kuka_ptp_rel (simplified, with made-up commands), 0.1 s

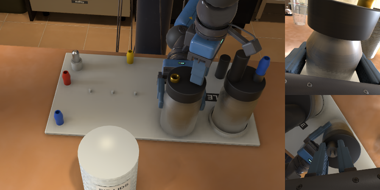R joints -30 72 24 0 -96 143, 661 127 200, 0 0 -100, 93 -38 0, 22. L joints -20 5 86 -76 -24 -103, 663 101 96, 99 6 -8, 6 -100 0, 91. Torso joints 775. Camera 1193 20 736, -65 -2 -76, -9 99 5

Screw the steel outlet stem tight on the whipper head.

R: PTP_REL {A1 0.01, A2 0.17, A3 -0.39, A4 -0.01, A5 0.22, A6 7.01}
R: GRIP(33.1)
L: GRIP(81.3)
